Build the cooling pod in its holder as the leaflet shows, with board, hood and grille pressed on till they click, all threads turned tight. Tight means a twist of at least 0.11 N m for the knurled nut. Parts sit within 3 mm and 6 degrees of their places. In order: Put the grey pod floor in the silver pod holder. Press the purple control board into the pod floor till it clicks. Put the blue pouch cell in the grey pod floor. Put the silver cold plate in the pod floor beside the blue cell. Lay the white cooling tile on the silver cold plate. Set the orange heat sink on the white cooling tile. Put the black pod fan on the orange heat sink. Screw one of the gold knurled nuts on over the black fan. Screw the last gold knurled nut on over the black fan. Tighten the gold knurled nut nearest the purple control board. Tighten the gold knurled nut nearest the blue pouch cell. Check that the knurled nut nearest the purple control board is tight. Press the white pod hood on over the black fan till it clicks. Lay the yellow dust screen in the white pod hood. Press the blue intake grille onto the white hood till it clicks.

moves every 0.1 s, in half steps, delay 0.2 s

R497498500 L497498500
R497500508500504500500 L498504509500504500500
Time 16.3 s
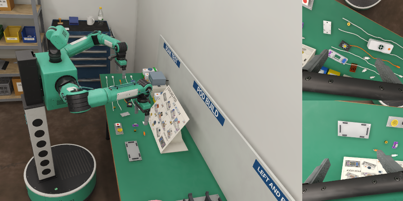C532 R507726553499600500450500586110e433665498 L464722681500600499450500587110e407681755

R497504520500508500500 L498512519500510500500
R497514543500518500500 L500526543500520500500
R500524570500528500500 L504542568500530500493
R500534596500538500500 L507558590500542500500
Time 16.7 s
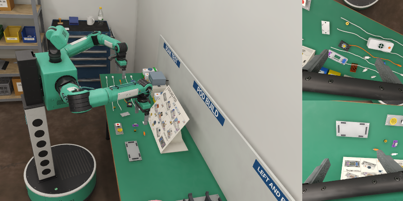C532 R507727556499600500454500589110e434665498 L464724684500600500455500589110e407682756

R500540613500546500500e571464562 L507570606500550500500
R501544621501550498500e573444583 L507574613500552500488
R500546628501554498500 L507576616500556500500
R499548630501554498492 L509578617500558500488
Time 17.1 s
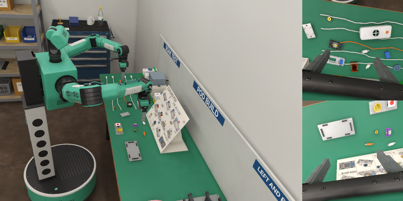C532 R508735576499600499482500598110e445661507 L467737704500600499484500599093e399691766

R501548631501554498500 L509580617500558500500
R500548633503554500493e577476626 L508576614501556498488
R499546630503554500500e580516603 L504550578501538498500
R498538602504544498500e567534571 L500520533
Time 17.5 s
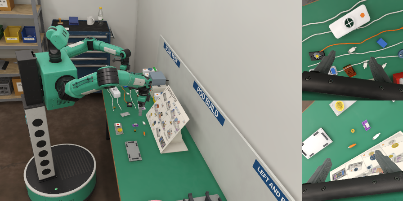C532 R508745603499600499521501598097e461648531 L469754729499600499526501597069e389702775

R500518550e536524535
Re511510508
R498496499501500498500
hold
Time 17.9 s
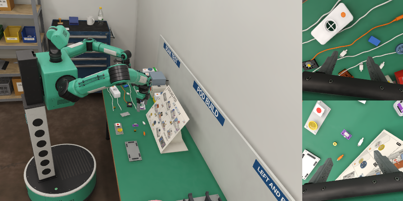C532 R508752620500600500544500590097e473651546 L470759736500600500537500593067e385705777

R499498502
hold
hold
R497494498 L496496499
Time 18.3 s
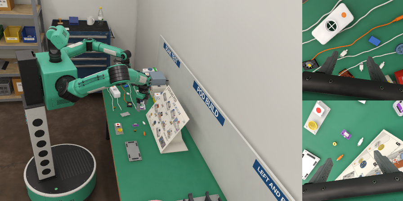C532 R508752620500600500544500590097e473651546 L470759736500600500537500593067e385705777

R497494498 L496496499
hold
hold
hold
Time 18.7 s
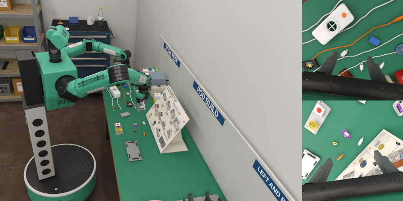C532 R508751620500600500544500590097e473651546 L469758736500600500537500593067e385705777

R498498499
R499496494
R503492490
R505490484500500497500
R507488475498498496500
R510484467498498496500e488494483
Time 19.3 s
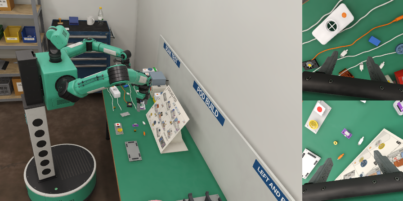C532 R509750619500600500544500590097e472651544 L469758736500600500537500593067e385705777

R512480461498498496500e485492481
R514476455498498496500e479494474
R512476448498496496500e477496470
R514476442496496495500e475496466
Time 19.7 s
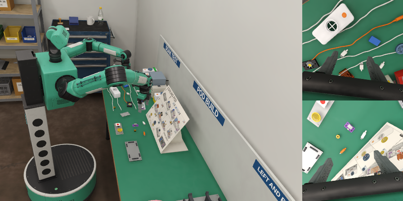C532 R511748612503600499543500590097e469650540 L469758736500600500537500593067e385705777

R513476437496496495500e471498463
R510476434498494496500e467500460
R505476431498494496500e465504456
R503476427498494496500e465508453
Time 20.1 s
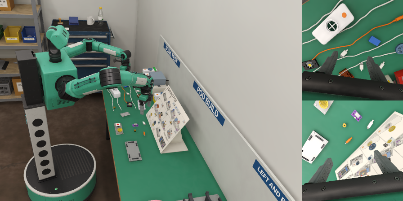C532 R515743600506600498540499592097e463650531 L469758736500600500537500593067e385705777

R500482427497492498500e465512453
R497486428498490499500e465518453
R494490428500490500500e465524451
R490494430500488500500
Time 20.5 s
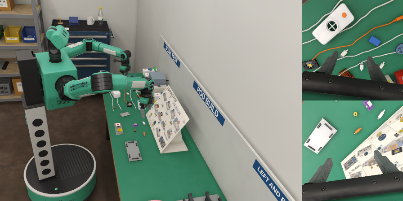C532 R516739586508600498535499594097e454652520 L469758736500600500537500593067e385705777

R487500438500486500500
R484506442500486503500
R483510449502484504500e474546458
R481514455502480504500e477556457
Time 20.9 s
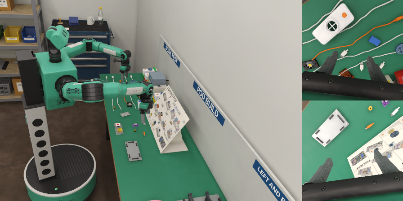C532 R515738571508600499526498596097e446658508 L469758736500600500537500593067e385705777

R479520464505478504500e481556463
R479524474505476504500e487558468
R479526484505472504500e493564472
R481528495505470504500e500568477
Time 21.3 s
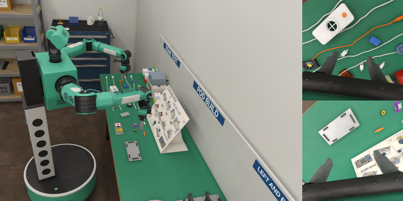C532 R511742562506600503512496599097e439669499 L470758736500600500537500593067e385705777

R482528504505470504500e506570482
R483528512505466504500e512572487
R485526519505464504500e518568493 L497498500
R489524524503464502500e524562501
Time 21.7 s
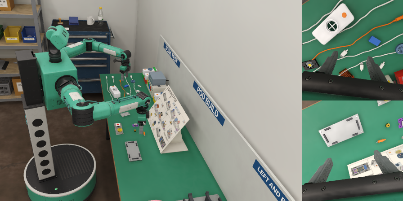C532 R508748560502600508491492599097e438682493 L469758736500600500537500593067e385705777

R490522530503464500500e526558505
R491518536503462500500e530556507 Le504494501
R494512538503460500500e536552512
R495508539501460498500e538542516
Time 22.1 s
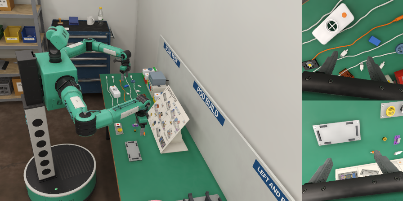C532 R506754565497599511465489593097e441694493 L470758736500600500537500593067e385706777

R495508539501462498500e538536516
R496504542500462497500
R497500540498462496500
R498496539498464496500
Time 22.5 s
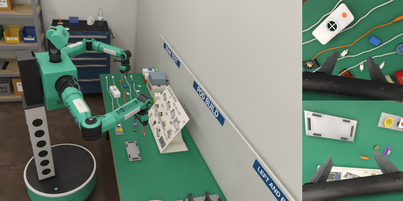C532 R505756573495599512440488579097e448703495 L470758736500600500537500593067e385705777

R498494536498466496500
R499492534496468495500
R499490532496472495500e535508524
R499488527495474496500
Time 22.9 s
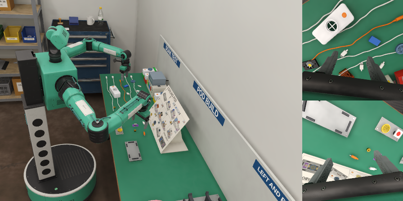C532 R505756581495599509420490560097e455709500 L469758736500600500537500593067e385705777

R501486526496476495500
R499490522495478496500
R501488518495480496500
R501488516495482496500
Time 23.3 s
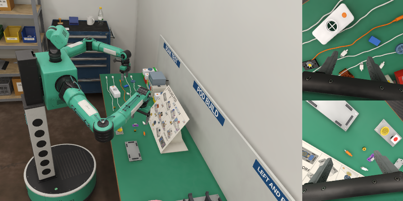C532 R506754587497600505410495543097e461711505 L469758736500600500537500593067e385704777

R499490514497486498500
R497492510497490498500e514478508
R500494507498492496500
R499492504500494497500
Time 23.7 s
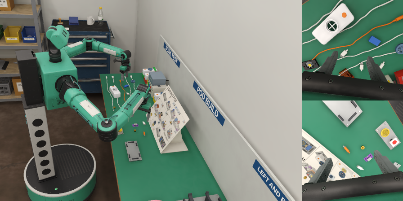C532 R506752591498600501405498531097e465713508 L470758736500600500537500593067e385704777

Re506476502
hold
hold
hold
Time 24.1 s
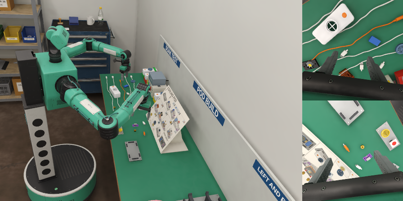C532 R506752592500600500404500526097e465708508 L469758736500600500537500593067e385704777

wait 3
R496498502
hold
R496498502
hold
hold
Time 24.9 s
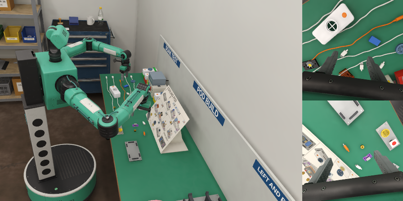C532 R506752592500600500404500527097e465707508 L470758736500600500537500593067e385704777

B500498497
B499493487
B498485472
R499500494500500500500 B496477457
B495470445
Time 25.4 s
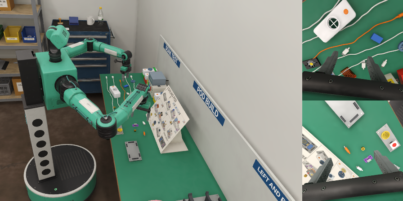C532 R506751587500600500404500529097e464707506 L473759732500600499539501592067e388704776

B494465436
B493462429
B492460425
B493461424
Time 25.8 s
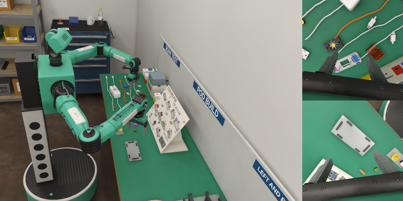C532 R501752549500600500410500544097e448707479 L493758697500600500554500584067e413704758

B493463429
B494466435
B495471446
B496477456
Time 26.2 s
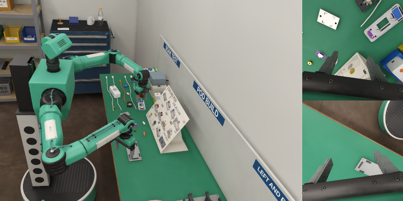C532 R486752502500600500422500563097e418707445 L509758648500600500571500571067e445704725

B497484470
B499492486
hold
hold
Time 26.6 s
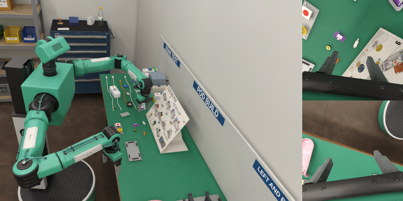C532 R473752479500600501430500571097e397707428 L513758622500600500578500562067e460704702

hold
hold
hold
hold
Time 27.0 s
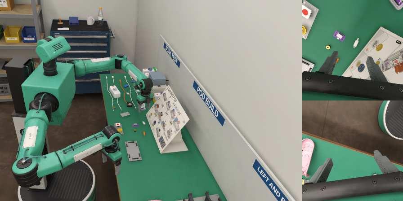C532 R474752480500600500430500571097e396707428 L513758623500600500578500562067e461704701

hold
L497500510500492500500
L497504518500480500500
L496508532500462500500
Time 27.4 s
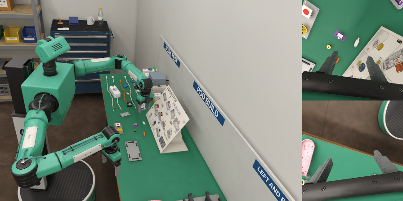C532 R473752480500600500430500571097e396707428 L513758623500600500578500563067e461704701

L495512549500446500500
L494516564500428500500
L493520572498418499503
L494522578501412498500
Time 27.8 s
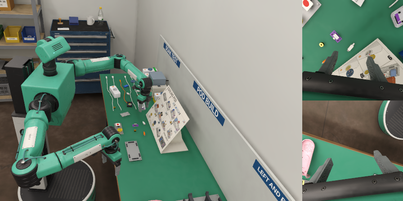C532 R473752480500600500430500571097e396707428 L513761630500600500554500584067e458705705

L495522579501408498500
L494522578500408500500e462508544
L495520576500410500500e461506541
Re504502501 L494520578500408500500e465504536
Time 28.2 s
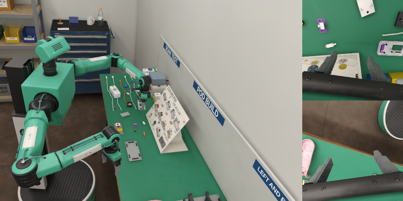C532 R473752480500600500430500571097e396707428 L512766646500600500492500600070e450708716

L495522576500410500504
L495522576501410498500
L494520578501410498504
L492522577500410500500
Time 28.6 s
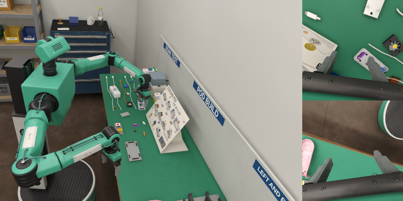C532 R473752480500600500430500571097e396707428 L511770663500600500432500573074e442709724

L493520575500412500500
L495518566500422500500
L496516555501436498500
L497518538501456498500
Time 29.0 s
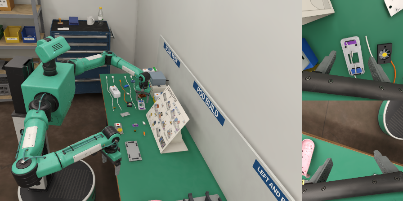C532 R473752480500600500430500571097e396707428 L510775679500600500401500517076e433711731

L497520523500472500500
L497514510500486500500
hold
hold
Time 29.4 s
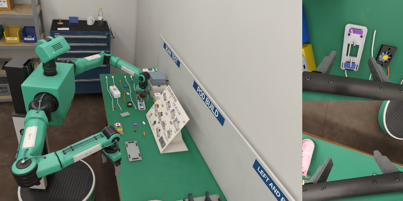C532 R473752480500600500430500571097e396707428 L510779686500600499401500487076e429713734

hold
hold
L500502500500502500497e504492498
L500508500500502500495e509494494
L500518500e506506495
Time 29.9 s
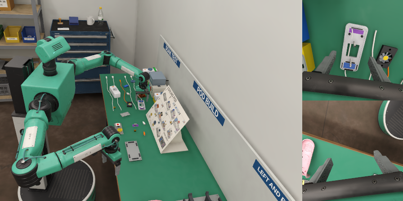C532 R473752480500600500430500571097e396707428 L510780686500600500401500486076e429713734

L498530499
L497534500
L497532500500500500496
L497524500
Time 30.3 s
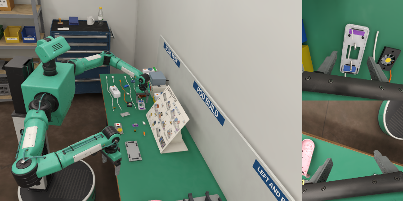C532 R473752480500600500430500571097e396707428 L510784686500600500401500487071e430713733

L500514500
L499506502
hold
hold
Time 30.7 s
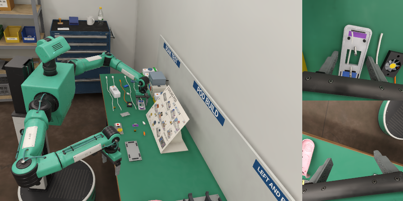C532 R473752480500600500430500571097e396707428 L510789686500600500401500487067e430715733

L497498500500500500481
hold
hold
hold
